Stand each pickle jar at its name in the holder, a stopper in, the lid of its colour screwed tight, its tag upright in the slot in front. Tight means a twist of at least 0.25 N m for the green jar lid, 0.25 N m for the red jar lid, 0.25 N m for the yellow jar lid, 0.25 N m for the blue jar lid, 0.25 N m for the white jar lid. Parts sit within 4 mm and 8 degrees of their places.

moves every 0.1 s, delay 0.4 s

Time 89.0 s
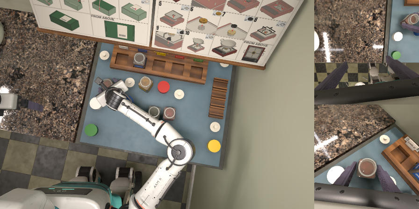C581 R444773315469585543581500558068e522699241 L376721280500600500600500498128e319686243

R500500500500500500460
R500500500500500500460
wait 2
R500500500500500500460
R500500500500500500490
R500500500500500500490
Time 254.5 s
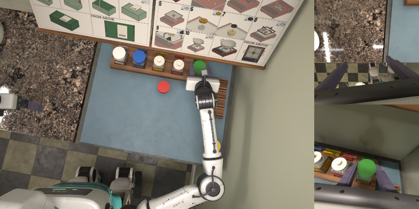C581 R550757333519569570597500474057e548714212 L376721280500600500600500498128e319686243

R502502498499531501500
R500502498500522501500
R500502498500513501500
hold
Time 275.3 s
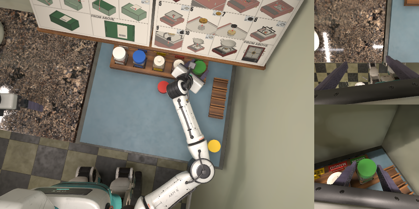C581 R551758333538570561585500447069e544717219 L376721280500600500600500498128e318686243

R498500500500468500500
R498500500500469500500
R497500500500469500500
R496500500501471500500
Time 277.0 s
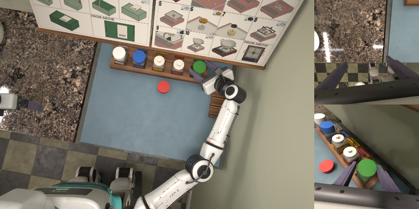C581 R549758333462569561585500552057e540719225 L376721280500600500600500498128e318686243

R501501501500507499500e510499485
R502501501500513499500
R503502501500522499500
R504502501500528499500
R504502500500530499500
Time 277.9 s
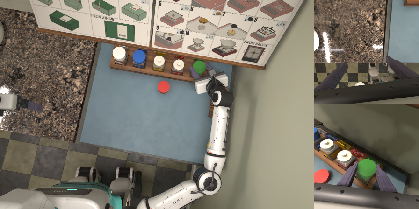C581 R549758333489570571599500516057e548718211 L375721280500600500600500498128e318686243

R504503499499534501500
R503502499500531500500
R503502499500527500500
R503502499500523501500e481496527 Le500500499
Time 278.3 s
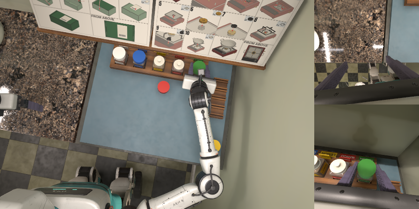C581 R550758333523569569595499469057e547717214 L376721280500600500600500498128e318686243

R502502498500520501500
R502502498500517501500
R500501498499513501500
R499502497499509501500
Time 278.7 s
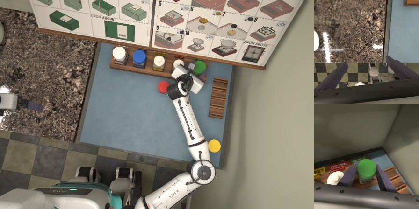C581 R551758333550569553573499432057e539715226 L375721280500600500600500498128e318686243

hold
hold
R498501498499505501514
R498501498499505501512
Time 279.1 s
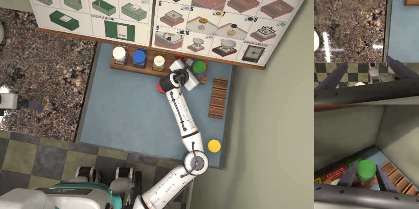C581 R552758333558569544561500421057e535715231 L376721280500600500600500498128e318686243

hold
hold
hold
hold
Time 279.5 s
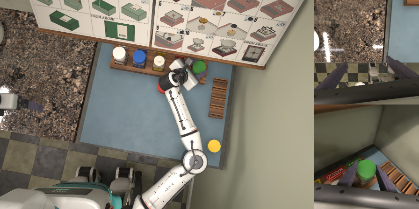C581 R552758333558569543560500420065e535715232 L376721280500600500600500498128e318686243

hold
R500500500500500500500
hold
hold
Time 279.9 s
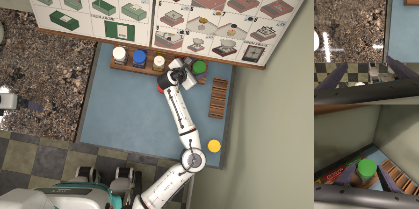C581 R552758332559569541557500418069e534715233 L376721280500600500600500498128e318686243

hold
Re500493499
Re499487501
R500500500e499482499
Re498482500
Re497482500
Re496482501
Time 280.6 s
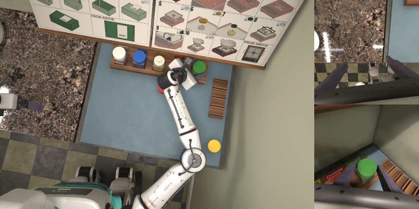C581 R552759332559569541557500418069e534712233 L376721280500600500600500498128e318686243

Re495482501
Re494481501
Re493482502
Re492482502
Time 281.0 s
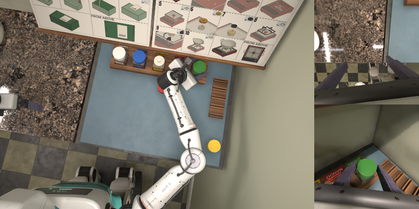C581 R552759332559569541557500418069e533704233 L376721280500600500600500498128e318686243

Re491482502
Re492486502
hold
hold
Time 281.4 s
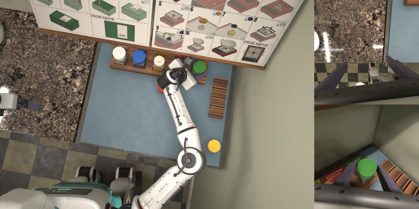C581 R552759332559569541557500418069e530696233 L376721280500600500600500498128e318686243

R500500500
R498498498
R495494496e504500496
R491488493e506500494
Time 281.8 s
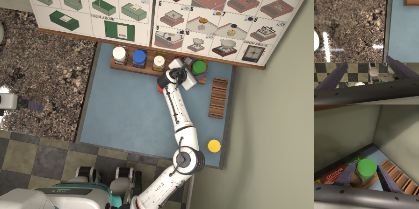C581 R552759332559569541557500418069e528692234 L376721280500600500600500498128e318686243

R487484489e508500492
R482480486500501500500e508500492
R482480480500505500500e506501494
R492493466499518500500
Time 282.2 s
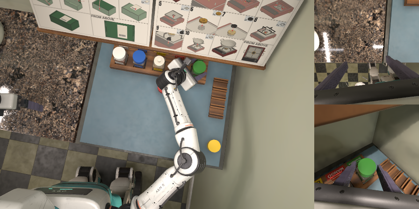C581 R549756331559569541557500418069e529692232 L376721280500600500600500498128e318686243

R504509453499531501500
R511518446499536501500
R516521442499535501500
R518521440499533501500e508507495
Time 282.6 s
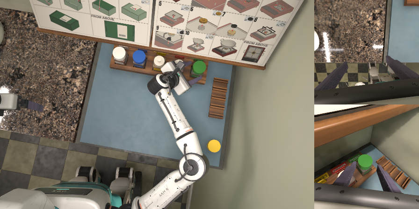C581 R544750318565570530541500409069e531693230 L375721280500600500600500498128e318686243

R519521439499531501500e511507491
R519520439499530500500e515510486
R519519439499529500500e518512482
R518517439500528500500e519511478
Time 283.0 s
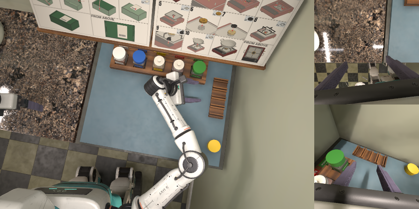C581 R549757296571571498498500400069e533696230 L376721280500600500600500498128e318686243

R517516441500526501500
R515513447500523501500
R513511454499520500500
R508507468499515500500e508504486
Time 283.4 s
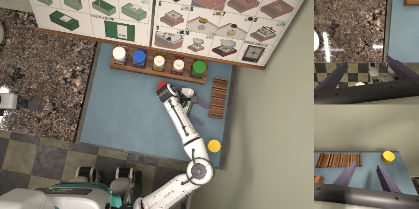C581 R558765269563571469456500410069e540700222 L376721280500600500600500498128e318686243

R504504482499510500500e503500494
R502502493500505500500e501500498
hold
hold
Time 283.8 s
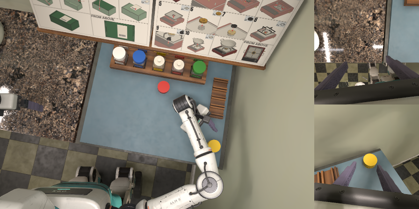C581 R563770249550571451430500428069e547704211 L376721280500600500600500498128e318686243

hold
R502503498500501500500
R505507496
R509512492
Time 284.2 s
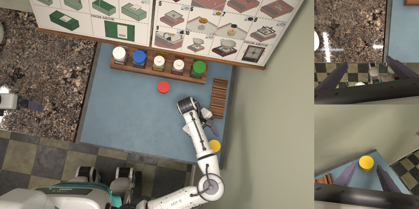C581 R564770248549571450428500430069e547704211 L376721280500600500600500498128e318686243

R511515489
R511517488
R511516489
R507511493
R503505497
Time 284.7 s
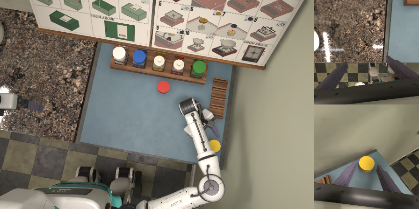C581 R566774245548571449428500431069e549707208 L376721280500600500600500498128e318686243

hold
hold
hold
R500500500500500499460
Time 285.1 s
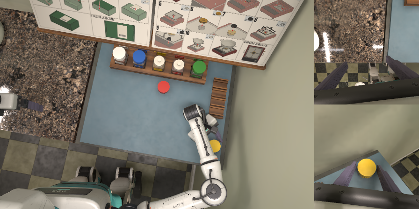C581 R570780242548571449428500431069e550709205 L376721280500600500600500498128e318686243

R500500500500500499460
R500500500500500500460
hold
R500499500500500500460
R500499500500500500490
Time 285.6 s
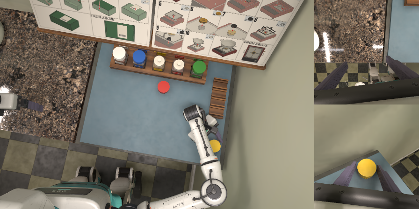C581 R570780241549571449428500431069e550709205 L376721280500600500600500498128e318686243

R500500500500500500490
R500500500500500500490
hold
hold
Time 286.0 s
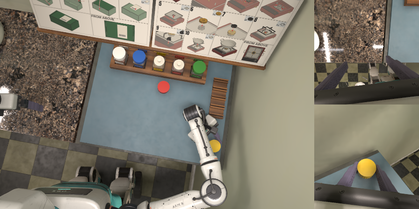C581 R570780241549571449428500431057e550709205 L376721280500600500600500498128e318686243

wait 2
R500497500
R500492501500499500500
R498486505500493500500
R495481511500486500500
R489477523500477500500e499490499
R483475534499471500500e497487504
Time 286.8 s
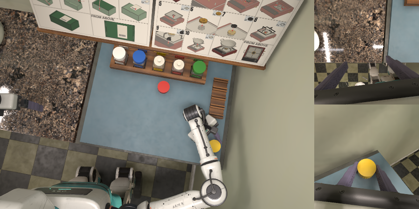C581 R570778242549571450428500430057e550709205 L376721280500600500600500498128e318686243

R478475540499468500500e496487506
R476477543500468500500e495489508
R475479544500468500500e496490506
R474480545500467500500e496488504
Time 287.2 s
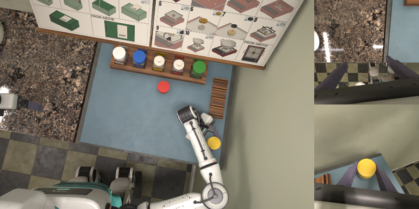C581 R567770249561571465449500414057e550705204 L376721280500600500600500498128e318686243

R473481547500467500500
R472482547500467501500
R470484547500466501500
R470485547501466500500
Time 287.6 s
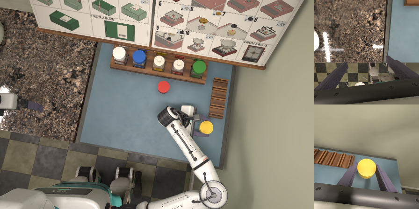C581 R556760268570571497497500400057e548700207 L376721280500600500600500498128e318686243

R469488547501466500500
R468489547500466501500
R468491547500465501500
R468493546500465501500
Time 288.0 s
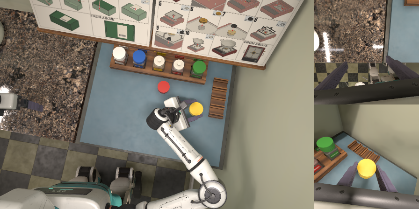C581 R543753289562571532546499411057e547698208 L376721280500600500600500498128e318686243

R468496545501465501500
R467497544501465501500
R469499541500466501500
R471501537500468501500
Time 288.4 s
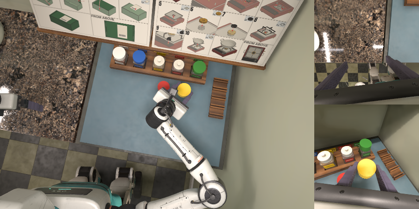C581 R529748310538572558585499447057e547698209 L376721280500600500600500498128e318686243

R476503533501471501500
R480503528501475501500e490503519
R483504522501479501500
R487504516501483500500
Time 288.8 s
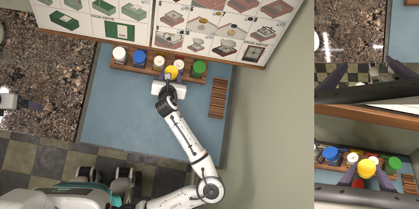C581 R513747330499573569600499502057e544699215 L376721280500600500600500498128e318686243

R492504510500489500500
R496502506500494500500
R498501502501497500500
hold
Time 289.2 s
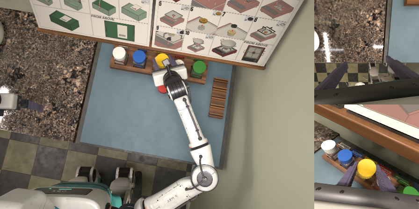C581 R505748340476572565594500535057e540701223 L376721280500600500600500498128e318686243

R500500500
hold
R500501500
R500504499
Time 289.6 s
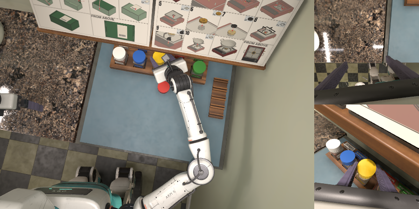C581 R504749342472571564591500541057e539703225 L376721280500600500600500498128e318686243

R500508499500500501500
R500511499
R500511500
R500511500
R500511500
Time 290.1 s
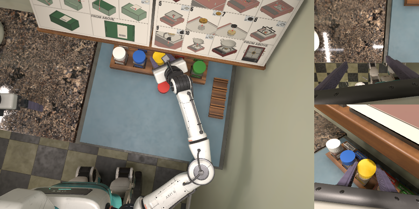C581 R504750341472571564591500540057e539704225 L376721280500600500600500498128e318686243

R500508500
R500504500
R500501500500504500500
R501502501500510500500
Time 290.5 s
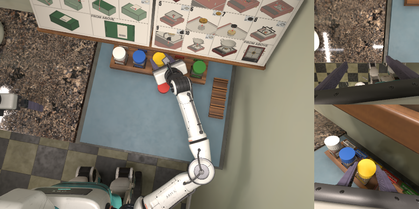C581 R504755341471571564591500540057e540706225 L376721280500600500600500498128e318686243

R502502501499518499500e496483500
R502503500499525499500
R502503500499529500500e490489509
R503503500499531500500
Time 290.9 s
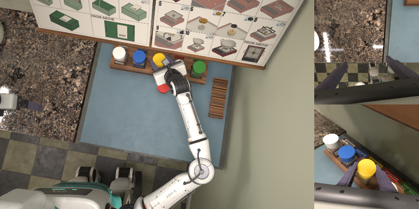C581 R504757341476571566594500534057e540705224 L376721280500600500600500498128e318686243

R503503500499533501500
R503502499499535500500
R503502499499536500500
R503502499499535500500e457494532
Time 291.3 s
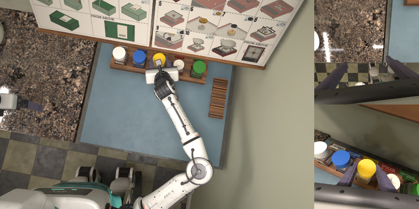C581 R505757342502571570600500498057e535698228 L375721280500600500600500498128e318686243

R503502498500534500500
R502502498500532500500
R501502498500525500500
R501502499500516500500
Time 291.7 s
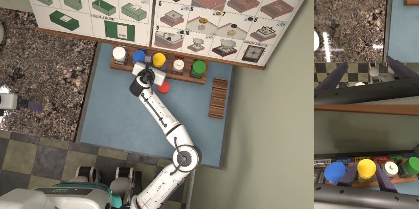C581 R506757341537571560585500448057e520695241 L375721280500600500600500498128e318686243

R500502499500508500500
hold
hold
R500502500499500500514
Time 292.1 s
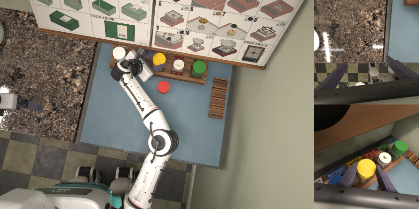C581 R507757341558571539556500417057e504698250 L375721280500600500600500498128e318686243

R500502500499500500512
hold
hold
hold
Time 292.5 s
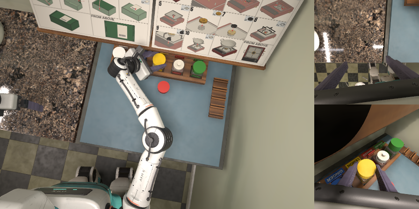C581 R507757340560571537552500415057e502698251 L376721280500600500600500498128e318686243

hold
hold
hold
R500499501500495500500
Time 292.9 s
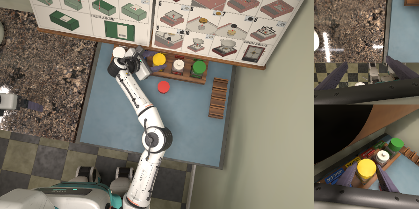C581 R507757340560571536552500415069e502698251 L376721280500600500600500498128e318686243

R500499501500489500500
R500499501500480500500e531491484
R500500502501473500500
R499501502500468501500
R497500502500466500500e544501469
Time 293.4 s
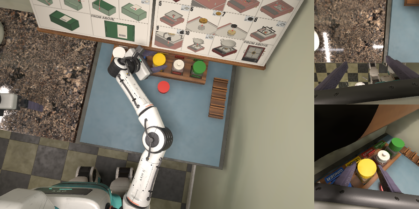C581 R507757341558571539556499417069e506697249 L375721280500600500600500498128e318686243

R497499501501465500500
R496500500500465501500
R497501500500467501500
R498501501500468500500e520510479
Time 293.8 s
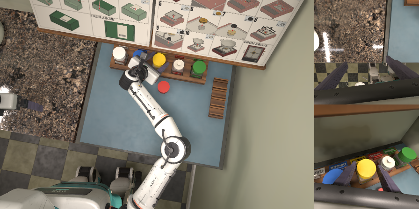C581 R506757341537571560586500448069e525696238 L376721280500600500600500498128e318686243

R498500501500470500500
R498499500501472500500
R498500499501473500500
R499500500500472500500
